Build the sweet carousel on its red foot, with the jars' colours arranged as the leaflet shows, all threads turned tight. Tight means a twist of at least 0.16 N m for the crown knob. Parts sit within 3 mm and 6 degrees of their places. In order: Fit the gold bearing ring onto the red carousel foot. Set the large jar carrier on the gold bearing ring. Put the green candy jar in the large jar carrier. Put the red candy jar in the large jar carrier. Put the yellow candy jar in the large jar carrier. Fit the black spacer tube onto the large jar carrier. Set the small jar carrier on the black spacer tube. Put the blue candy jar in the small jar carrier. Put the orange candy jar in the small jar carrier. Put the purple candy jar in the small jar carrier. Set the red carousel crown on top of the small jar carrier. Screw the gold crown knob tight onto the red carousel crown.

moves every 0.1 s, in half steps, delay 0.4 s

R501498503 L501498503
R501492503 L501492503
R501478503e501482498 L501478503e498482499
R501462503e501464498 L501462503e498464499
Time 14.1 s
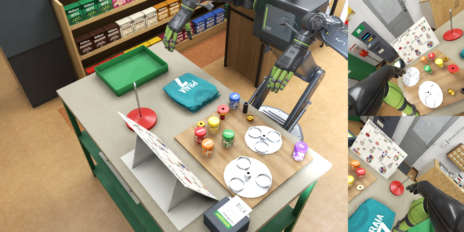C547 R496705547500600501425501434096t515488623i521606624m504606625r487607622l472604602e509689632 L587704480500600501575500566096t515512623i521394624m504394625r487393622l472396602e671694482

R501452503e501456498 L501452503e498456499
R501454503e501458498 L501452503e496458499
R501460503e500460500 L500458504e498460499
R501474503e499472502 L501474503e502470501
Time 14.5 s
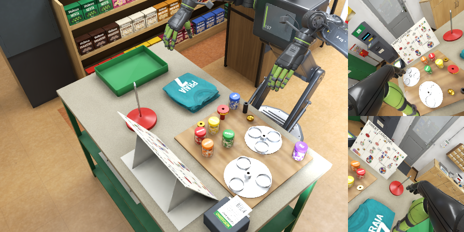C547 R496700547500600501425501434096t515488623i521606624m504606625r487607622l472604602e509684632 L587699480500600501575500566096t515512623i521394624m504394625r487393622l472396602e670690482

L501492503
hold
L501498503
hold
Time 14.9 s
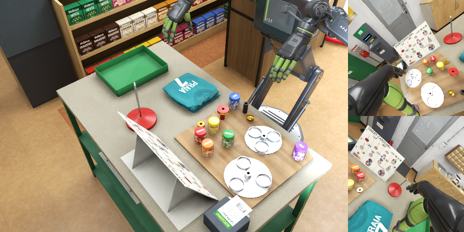C547 R496692547500600501425501434096t515488623i521606624m504606625r487607622l472604602e509676632 L587691480500600501575500566096t515512623i521394624m504394625r487393622l472396602e671681482

hold
B502502502
B510508508
B522517517
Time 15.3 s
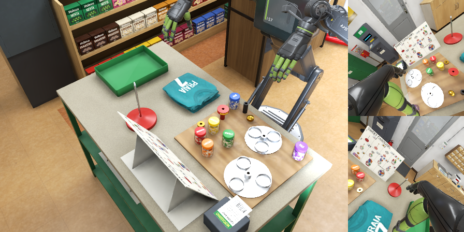C547 R496692547500600501425501434096t515488623i521606624m504606625r487607622l472604602e509676632 L587691480500600501575500566096t515512623i521394624m504394625r487393622l472396602e671681482

B533526526
B540532531
B544535534
B543535533
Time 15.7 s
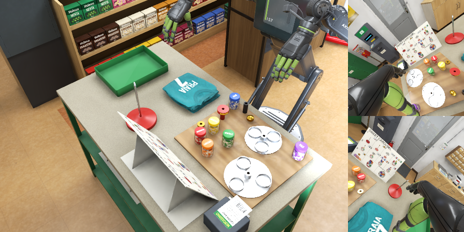C547 R497692540500600500427500432096t515488623i521606624m504606625r487607622l472604602e508676623 L589690475500600500573500568096t515512623i521394624m504394625r487393622l472396602e673681477

B539531530
B530524524
B520515516
B508507507
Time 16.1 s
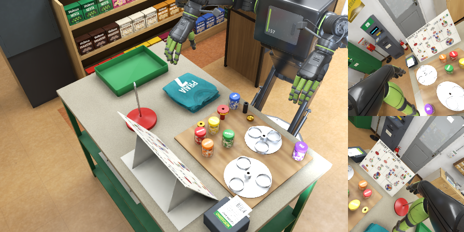C547 R500693499500600502434502425096t515488623i521606624m504606625r487607622l472604602e503676587 L598692444500600502566499575096t515512623i521394624m504394625r487393622l472396602e682681459

hold
hold
hold
hold
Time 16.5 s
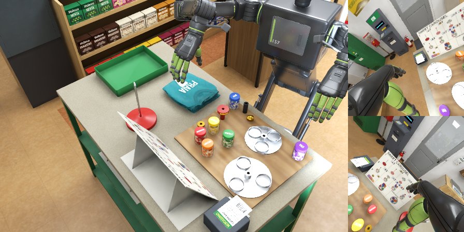C547 R505692482500600502438501422096t515488623i521606624m504606625r487607622l472604602e502676570 L606692432499600501562499579096t515512623i521394624m504394625r487393622l472396602e688681450

hold
hold
hold
hold
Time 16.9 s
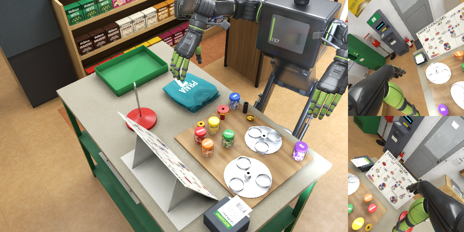C547 R504692484500600501438501422096t515488623i521606624m504606625r487607622l472604602e502676569 L605691434500600501562500578096t515512623i521394624m504394625r487393622l472396602e688681450

hold
hold
Ri499500500m500493500r500499500
Ri497500500m500467494r500480501l501492504
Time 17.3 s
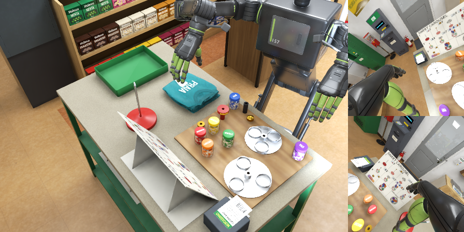C547 R505692483500600501438501422096t515488623i521606624m504606625r487607622l472604602e502676569 L605691433499600501562499578096t515512623i521394624m504394625r487393622l472396602e688681450

Ri495500500m501444473r501448487l503463506
Ri495500500m502449457r502437457l507439486
Rm501472460r502458447l506446460
Rr502485460l505473455
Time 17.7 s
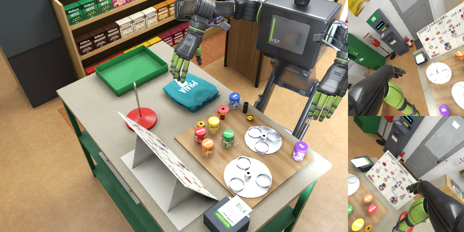C547 R504692483500600501438501422096t515488623i520606624m504595625r487602622l472603603e502676569 L605691433500600501562500578096t515512623i521394624m504394625r487393622l472396602e688681450

Rm501498492r501499487l501496473
Rm501499495r500500498l500500491
Rr500500498
Rm500500497r500500498l500500498
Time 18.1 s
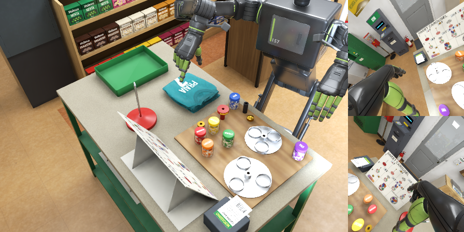C547 R504692483500600501438501422072t515488623i515605624m506545582r489540576l479539579e502676569 L605691433500600501562500578096t515512623i521394624m504394625r487393622l472396602e688681450

Rr500500498
R501502503t500509502i500485502r500500498l500501497 L501498503500502500500
R504512506497500497500t500512502i500483502 L501496503500506500500
R504530512494502493500t500512501i500485501 L499494502500510500500
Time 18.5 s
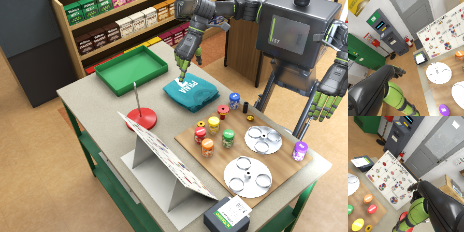C547 R504692483500600501438501422072t515488623i515605624m506543575r490540568l479538562e502676569 L605691433500600501562500578096t515512623i521394624m504394625r487393622l472396602e688681450

R505558519490504492500t500511500i500489500 L499496504500520500500
R510582523487506489500t500509500i500489500 L499498504500528500500
R511594526486506486500t500510500i500496500 L501498503500532500500
R513600527485506483500t500510500i500496500 L501498503500534500500
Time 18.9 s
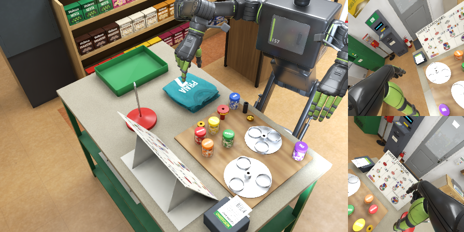C547 R505696484502600499437501422053t515499625i515589626m506544574r490540566l479539560e501678572 L605691433500600501565499576096t515512623i521394624m504394625r487393622l472396602e688682450

R513604527485506483500t500499500i500497500 L501498503499534502500
R513602527484506485500t500508499i501486498m500500498r500501498l500500499 L501498503500534500500
R513602527484506485500t500502500i500499500m500500501r500501500l501500500 L501500503500536500500
R511604528485506483500m500500501r500500501 L499498502500534500500
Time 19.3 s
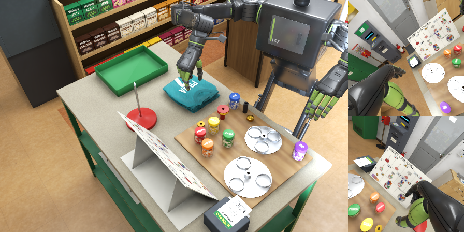C547 R508716488512599489434500425037t515511625i515581626m506544574r490540566l479539559e498691584 L605691433500600501581499558096t515512623i521394624m504394625r487393622l472396602e690683450

R511604526485506483500t500501500m500500501l500500501 L502498501500530500500
R513602527484508485500 L501498503500526500500
R513602527484508485500 L501498503500518500500
R513602527484506485500 L501498503500510500500
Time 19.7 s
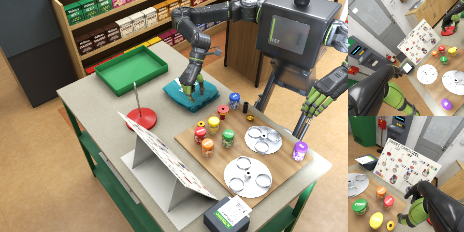C547 R511736493521595478431499428029t515515625i515574625m506543574r490541565l479539559e498701594 L605691433500600501593500537096t515512623i521394624m504394625r487393622l472396602e690685450

R512596524486506486500
R509582521489504489500
R506554513494502493500
R502530505497502497500
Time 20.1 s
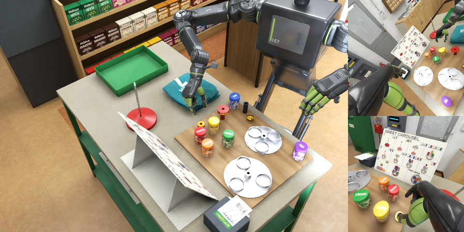C547 R514762498532588464426499432030t515516625i515578626m506544574r490540566l478539560e502713608 L605691433500600501598499521096t515512623i521394624m504394625r487393622l472396602e689686450

R502510501
hold
hold
L501498503
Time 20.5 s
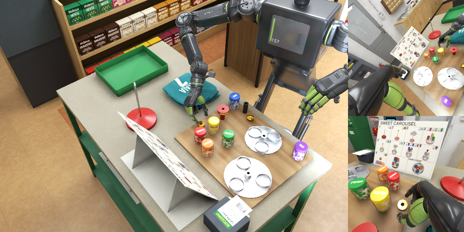C547 R516775501536584459425500434030t515516625i515578626m506544574r490540566l478539560e504718611 L605691433500600501598499520096t515512623i521394624m504394625r487393622l472396602e689686450

hold
L501498503
R501496503 L503496503
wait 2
L501498503
hold
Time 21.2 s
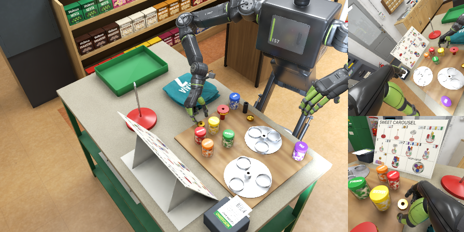C547 R516775501536584459425500434030t515516625i515578626m506544574r490540566l478539560e504719611 L605691433500600501598499520096t515512623i521394624m504394625r487393622l472396602e689686450

hold
R501500498
R500504496
R498504495
R500504496
R500504496
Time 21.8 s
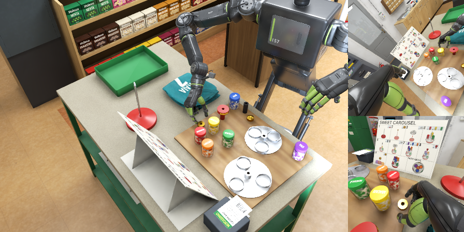C547 R516775501536584459425500434030t515516625i515578626m506544574r490540566l478539560e504719611 L605691433500600501598499521096t515512623i521394624m504394625r487393622l472396602e689686450

R500506496
R499508497
R501508498
R500506500
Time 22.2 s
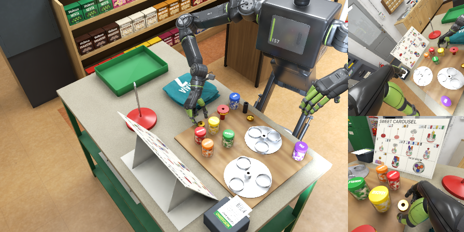C547 R516777500536584459425500434030t515516625i515578626m506544574r490540566l478539560e504720610 L605691433500600501598499521096t515512623i521394624m504394625r487393622l472396602e689686450

R499506502
R499508502
R502508501
R502508501
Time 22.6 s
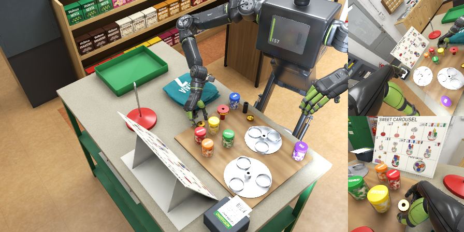C547 R515779499536584459425500434030t515516625i515578626m506544574r490540566l478539560e505721609 L605691433500600501598499521096t515512623i521394624m504394625r487393622l472396602e689686450

R501508503
R501498503
Rt499500500
hold
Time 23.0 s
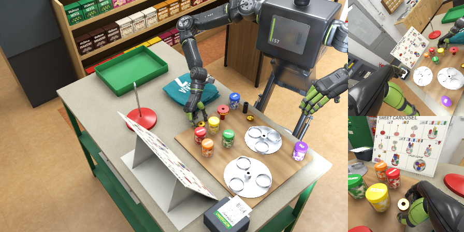C547 R515781498536584459425500434031t516515625i515578626m506544574r490540566l478539560e505722608 L605691433500600501598499521096t515512623i521394624m504394625r487393622l472396602e689686450

hold
hold
hold
Rt499504500i500496500
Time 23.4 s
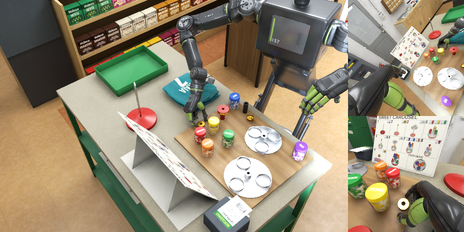C547 R515781499536584459425500434031t515516624i515578626m506544574r490540566l478539560e505722608 L605691433500600501598499520096t515512623i521394624m504394625r487393622l472396602e689686450

Rt500505500i500494500
hold
Rt500505500i500494500
R500496500t500504500i500494500
Rt499504500i500494500
Rt500505500i500499500
Rt500505500
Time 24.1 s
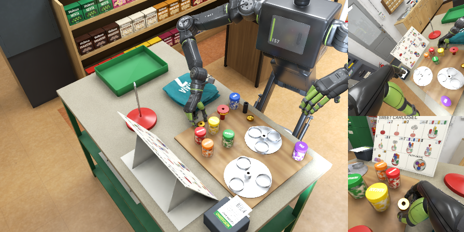C547 R515781499536584459425500434024t516519625i515573626m506543574r490540566l478539560e505722608 L605691433500600501598499521096t515512623i521394624m504394625r487393622l472396602e689686450

Rt500502499i500495499
R501498503t500506498i501488497m500500498r500500498l501500498
Rt500511497i502483496m500500497r500500497
Rt501515497i502484496m500500497l501500497
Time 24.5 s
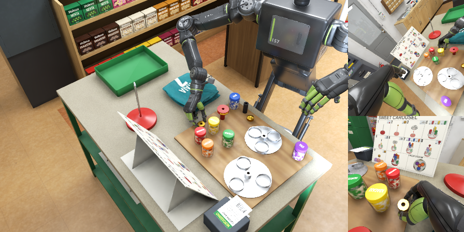C547 R515781498536584459425500434018t515524625i515570626m506543574r490540566l478539560e505722608 L605691433500600501598499521096t515512623i521394624m504394625r487393622l472396602e689686450

Ri502486496m500500497r500500497
Rm500500497r500500497l501500497
Rm500500497r500500497
Rt501515496m500500497r500500497l500500498
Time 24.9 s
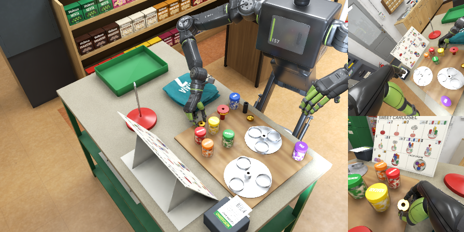C547 R515781499536584459425500434017t515523624i515566625m506543572r490540564l479539558e505722608 L605691433500600501598499521096t515512623i521394624m504394625r487393622l472396602e689686450

Rm500500497r500500497l500500498
hold
Rm500500497r500501498l500501498
hold
R501488503
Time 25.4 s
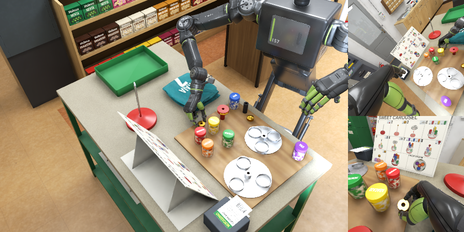C547 R515781499536584459425500434016t515524624i515566625m507544567r490540560l479540555e505722608 L605691433500600501598499521096t515512623i521394624m504394625r487393622l472396602e689686450

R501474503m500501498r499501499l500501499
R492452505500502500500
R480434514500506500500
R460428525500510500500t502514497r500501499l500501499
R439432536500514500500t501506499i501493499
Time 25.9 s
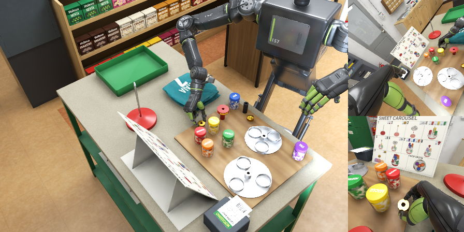C547 R515778499536584459425500434016t515524624i515567625m507544564r490541558l479541552e505721609 L605691433500600501598499521096t515512623i521394624m504394625r487393622l472396602e689686450

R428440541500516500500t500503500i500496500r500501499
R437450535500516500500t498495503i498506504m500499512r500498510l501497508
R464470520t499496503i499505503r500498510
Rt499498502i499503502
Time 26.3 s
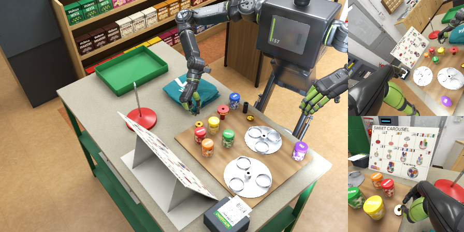C547 R506764503533584456420500440000t516538621i517553622m507545562r490542556l478542551e503712615 L605691433500600501598499521096t515512623i521394624m504394625r487393622l472396602e689686450

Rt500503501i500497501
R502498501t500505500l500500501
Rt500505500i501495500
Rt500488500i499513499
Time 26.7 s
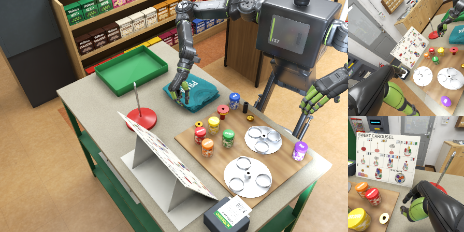C547 R497757508530584454416500446001t515534624i516557625m507543573r490540565l479539558e504707620 L605691433500600501598499521096t515512623i521394624m504394625r487393622l472396602e689686450

Rt500477500i499520499
Ri499522500
Ri499515500
hold
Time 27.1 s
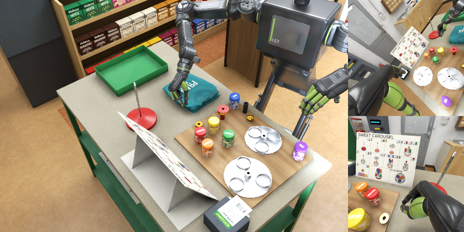C547 R497757508530584454416500446000t515539624i516553626m507544574r490540566l479539560e504707620 L605691433500600501598499520096t515512623i521394624m504394625r487393622l472396602e689686450

hold
hold
hold
R506500500
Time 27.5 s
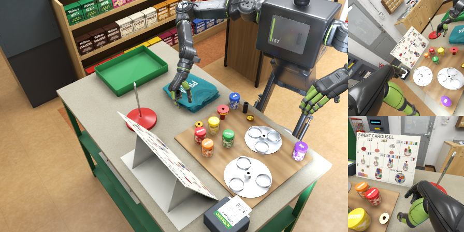C547 R497758508530584454416500446030t515516624i515577626m507544574r490540566l479539560e504707620 L605691433500600501598499521096t515512623i521394624m504394625r487393622l472396602e689686450

R515506495500498500500
R530522488500492500500
R548542480500488500500
R560554474500486500500
R563556471500484500500
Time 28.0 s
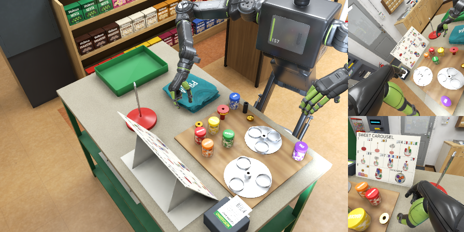C547 R498758508530584454416500446031t515515624i515578626m507544574r490540566l479539560e504707620 L605691433500600501598499521096t515512623i521394624m504394625r487393622l472396602e689686450

R551550479499486502500
R528538489
R510522497500498500500
R504506501
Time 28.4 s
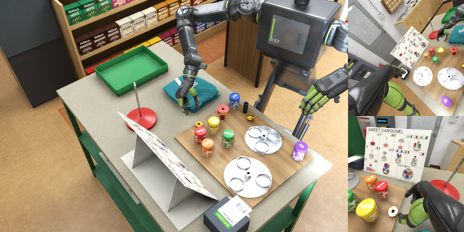C547 R509768503534584458422501438031t515515624i515578626m507544574r490540566l479539560e504715613 L605691433500600501598499521096t515512623i521394624m504394625r487393622l472396602e689686450

hold
hold
hold
R500500500
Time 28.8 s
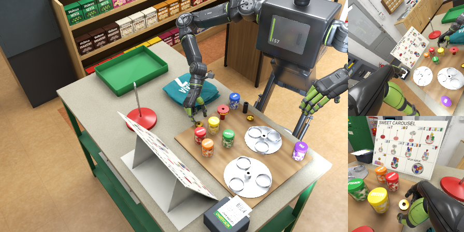C547 R515775500536584459425500434031t515515624i515578626m507544574r490540566l479539560e504719611 L605691433500600501598499521096t515512623i521394624m504394625r487393622l472396602e689686450

R498502499
R497504497
R495504496
R497504497
R498504495
R497506497
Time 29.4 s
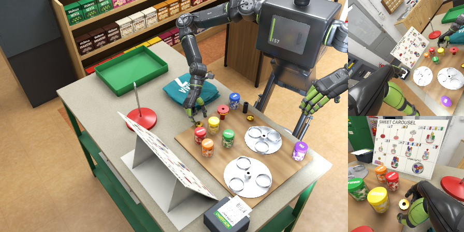C547 R514776500536584459425500434031t515515624i515578626m507544574r490540566l479539560e504720610 L605691433500600501598499521096t515512623i521394624m504394625r487393622l472396602e689686450

R499506497
R500508500
R500508500
R499508502
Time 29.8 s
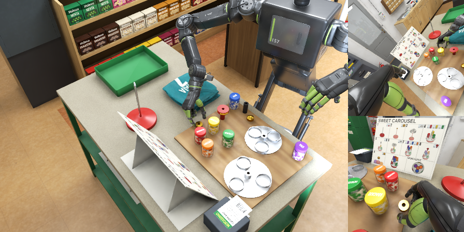C547 R513777499536584459425500434031t515515624i515578626m507544574r490540566l479539560e504720609 L605691433500600501598499521096t515512623i521394624m504394625r487393622l472396602e689686450

R501508503
R501508503
R502508501
R502506501
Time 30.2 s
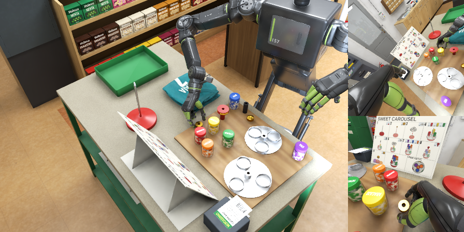C547 R513779498536584459425500434031t515515624i515578626m507544574r490540566l479539560e505721608 L605691433500600501598499521096t515512623i521394624m504394625r487393622l472396602e689686450

R501498503
R502498501
hold
hold
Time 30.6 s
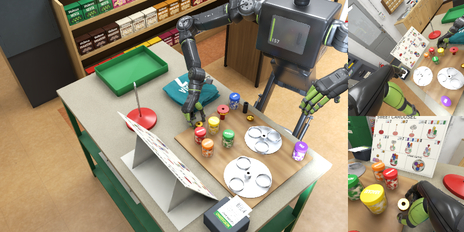C547 R513781498536584459425500434031t515515624i515578626m507544574r490540566l479539560e505722608 L605691433500600501598499521096t515512623i521394624m504394625r487393622l472396602e689686450

hold
hold
Rt499505500i500494500
R502498501
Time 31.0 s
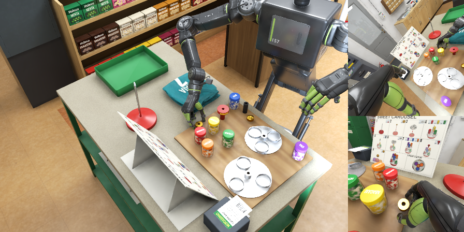C547 R513781498536584459425500434031t515515624i515578626m507544574r490540566l479539560e505722608 L605691433500600501598499521096t515512623i521394624m504394625r487393622l472396602e689686450

R502496501t500505500i501494500
Rt500505500i500494500
Rt500504500i500494500
Rt500504500i500494500
Rt500504500i500499499
Rt500504500
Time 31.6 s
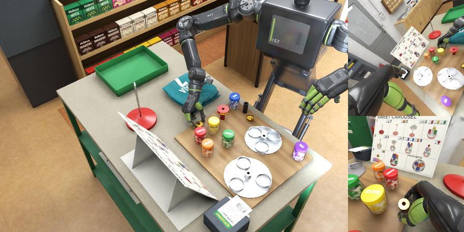C547 R513781498536584459425500434022t515520624i515571626m507544574r490540566l479539560e505722608 L605691433500600501598499521096t515512623i521394624m504394625r487393622l472396602e689686450

Ri501493498r500500499
Rt500508498i501486497m500500497r500500497l500500498
Rt501513497i502482496l501500497
Rt501514496m500500497r500500497
